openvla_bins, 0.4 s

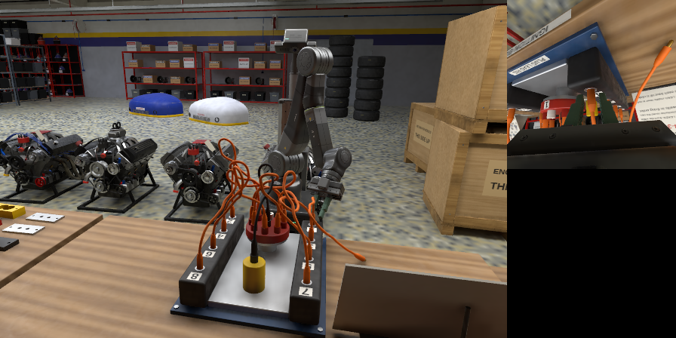R 208 147 1112, -42 83 -38, 82 17 -54, 25. Base. Camera 577, 1 -96 -29

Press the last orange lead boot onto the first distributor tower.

153 100 139 150 149 104 70 128 128 128
